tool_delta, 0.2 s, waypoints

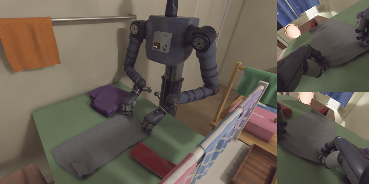R -42 624 729, -2 96 -29, -75 -21 -63, 0, tips 16 45 122, 21 57 125, 4 59 124, -13 57 122, -27 58 110. L 61 624 617, -29 96 3, 75 21 63, 0, tips 16 -44 121, 21 -57 124, 4 -60 124, -13 -57 122, -27 -58 109. Base. Camera 1441, 1 53 85, 100 -3 0

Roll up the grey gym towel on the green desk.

R500500500500500500503t500495502i500500500m500501501r500497500l500500500 L500500501500500500505t499504501i500500501m500498501r500502499l500500500
